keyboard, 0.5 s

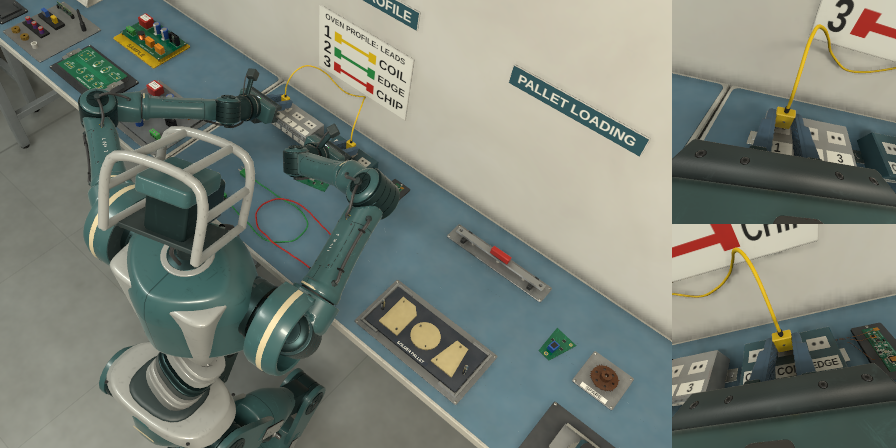R 60 1250 1188, 61 45 65, 73 0 -69, 23. L -115 1246 1352, 61 45 65, 73 0 -68, 23. Base. Camera 2168, 2 80 60, 100 -2 0

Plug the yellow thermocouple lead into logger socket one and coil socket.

R> d2 f25 w4 k1 j1 x22 L> d2 f26 w4 k2 j2 x23
